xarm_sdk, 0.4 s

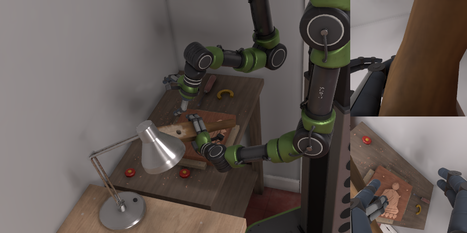R 401 -237 331, 39 -66 -65, -8 -72 68, 104, tips 0 -61 145, 12 60 146, -12 60 147. L 352 -224 221, 5 -92 38, 26 -35 -90, 0, tips 0 0 142, 12 -2 144, -12 -8 142. Base. Camera 631 1034 1275, -14 -77 -63, -94 30 -16
right.set_servo_cartesian([400.9, -237.2, 330.6, 133.4, -19.6, 12.8])
right.set_gripper_position(698)
right.move_thumb(0.0, -60.8, 145.3)
right.move_index(11.5, 59.8, 146.4)
right.move_middle(-11.5, 59.7, 146.6)
left.set_servo_cartesian([352.3, -224.0, 220.7, -67.3, 12.9, -171.4])
left.set_gripper_position(0)
left.move_thumb(0.0, 0.4, 141.5)
left.move_index(11.5, -1.6, 143.6)
left.move_middle(-11.5, -7.7, 142.1)
base.move(0.0, 0.0, 0.0)

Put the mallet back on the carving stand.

right.set_servo_cartesian([372.9, -135.6, 304.7, 146.8, -22.7, 16.3])
right.move_thumb(0.0, -60.8, 145.9)
right.move_index(11.5, 60.0, 146.4)
right.move_middle(-11.5, 59.5, 147.1)
left.set_servo_cartesian([352.1, -224.6, 221.1, -68.0, 13.5, -171.6])
left.move_thumb(0.0, -17.4, 129.5)
left.move_index(11.5, 16.2, 133.8)
left.move_middle(-11.5, -4.4, 140.9)
base.move(0.1, 0.0, 0.0)
